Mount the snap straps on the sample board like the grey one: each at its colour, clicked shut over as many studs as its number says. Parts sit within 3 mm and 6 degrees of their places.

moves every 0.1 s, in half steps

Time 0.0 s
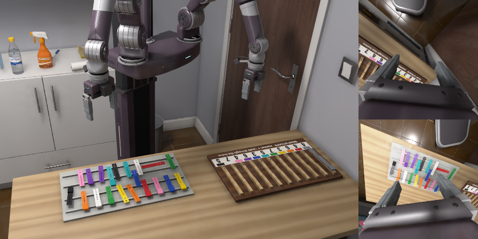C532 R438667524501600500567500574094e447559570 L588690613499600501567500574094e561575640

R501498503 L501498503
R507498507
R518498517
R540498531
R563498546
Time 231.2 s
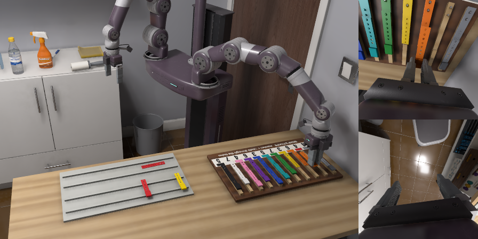C532 R426697655500600499565500424094e458582680 L641724532502600492595500531019e594630574

hold
hold
hold
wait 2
L497512501
L499524504
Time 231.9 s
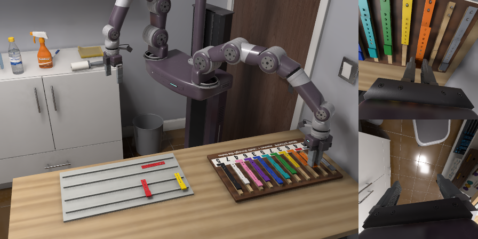C532 R426697655500600499565500424094e458582680 L641726532502600492595500531019e594631574

L499530504
L497524503500500500500
L497514501
L497506501500500500510
L499502502500500500509
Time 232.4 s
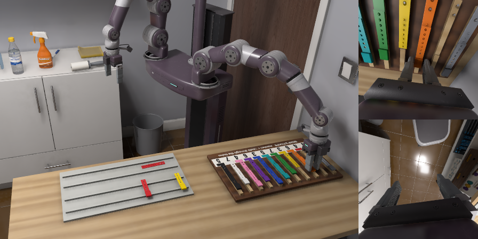C532 R426697655500600499565500424094e458582680 L641731532502600492595501531029e595635574

hold
hold
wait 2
L497488501
L496480505
L491480522504500501500
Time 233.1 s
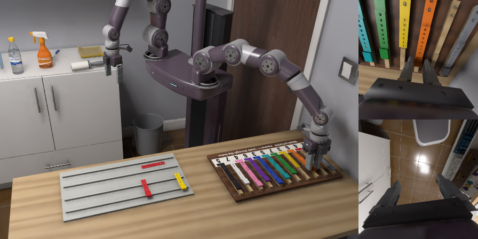C532 R426697655500600499565500424094e458582680 L641729532502600492595500531028e595633574

L484490543508500502481
L481496551510500503500
L482500549510500503500
L486504537508500502500
L492506525506500502500
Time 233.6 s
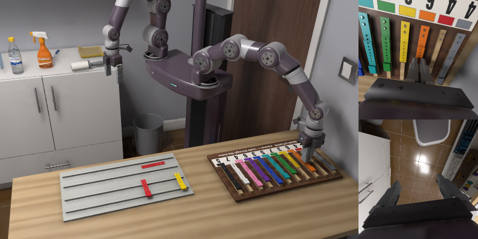C532 R426697655500600499565500424094e458582680 L637728543500600498595500531008e594627577

L496506513
L498506506
L497512501
L497518501
L497522501
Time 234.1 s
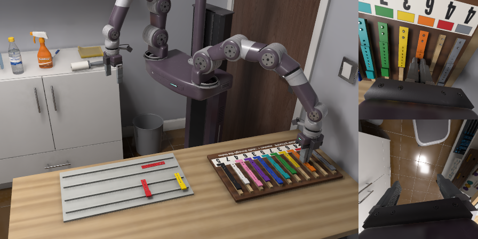C532 R426697655500600499565500424094e458582680 L637731545500600500595500531008e595629577

L495528503
L495532503
L496532501
hold
hold
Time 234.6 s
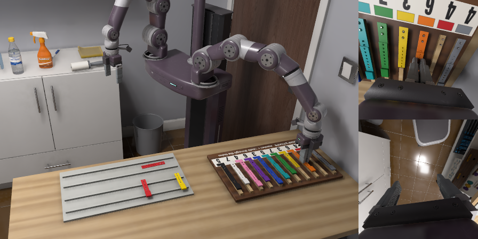C532 R426697656500600499565499424094e458582680 L637731545500600500595500531008e595630577

L496516501
L493498502499500502524
L480476498
L461458490
L428458481
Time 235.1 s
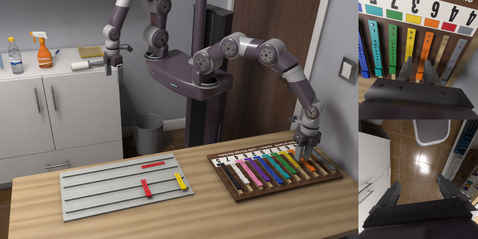C532 R427696655499600500565500424094e458582681 L632726543500600500595500531032e592624577

L401474474498500499500
L388488468498500499500
L387496466
L387498466497500501500
L385498467
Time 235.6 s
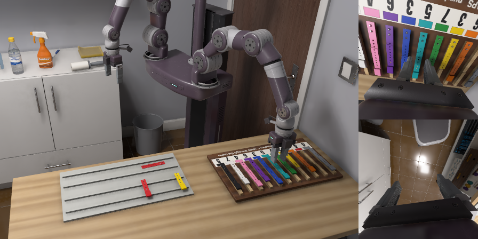C532 R426696655500600500565500424094e458582680 L603724535501600498595500532032e577613572

L385498467497500501500
L385500467497500501500
L387500467496500501500
L385500467
L385498465
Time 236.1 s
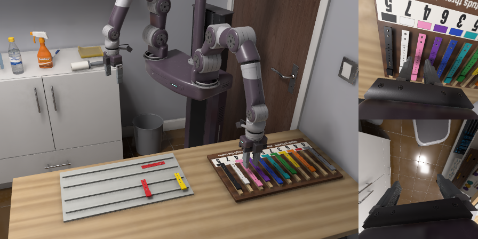C532 R426697655500600500565500424094e458582680 L574724527502600496595500532032e560609566

L385498467497502501500
L387498467
L387498467497500501500
L385498467497500501500
L385498467497500501500
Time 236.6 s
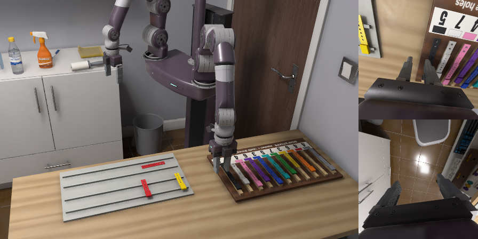C532 R426697655500600500565500424094e458582680 L545724518503600495595499531032e542609562

L384500469497500501500
L385498467496500501500
L387498467
L392500471497502501500
L411508475
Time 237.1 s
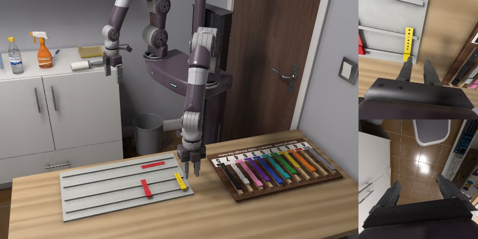C532 R426697655500600500565500424094e458582680 L516724510503600493595499531032e525614558

L436514483497500501500
L465516491
L489512496
L500506500
hold
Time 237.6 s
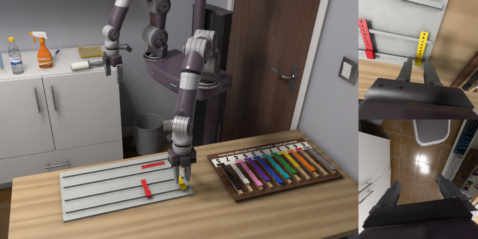C532 R426697655500600499565500424094e458582681 L510728508503600492595500531032e520618557

hold
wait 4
L503496503
hold
hold
hold
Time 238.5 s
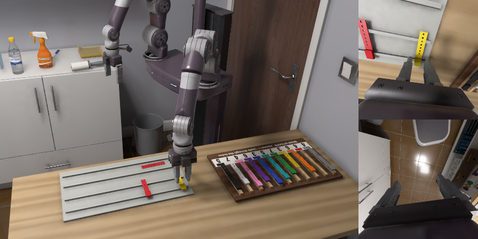C532 R426697655500600499565500424094e458582681 L511728508503600492595500531032e520618557

L504508493
L507516485
L506522487
L504520493
L503514499
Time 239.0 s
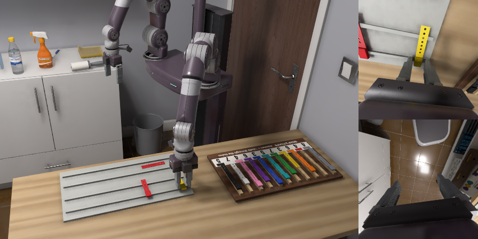C532 R426697655500600500565500424094e458582680 L512733505503600492595500531032e521622554

L501506503
hold
hold
L499498502500500500468
hold
